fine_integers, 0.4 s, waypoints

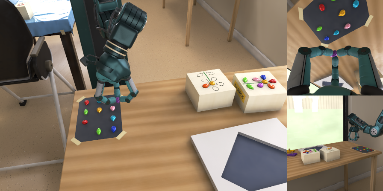R 503 -29 856, 1 -1 -100, -37 93 -1, 13, tips 0 -15 136, 12 7 136, -13 7 136. Base. Camera 1018 -75 1299, -74 18 -64, 28 96 -5
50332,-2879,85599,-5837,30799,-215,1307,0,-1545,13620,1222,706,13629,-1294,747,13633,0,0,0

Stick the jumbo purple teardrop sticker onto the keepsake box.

49091,13543,87067,-10000,29661,-374,0,0,-1152,13403,623,406,13231,-697,449,13235,7,0,-1
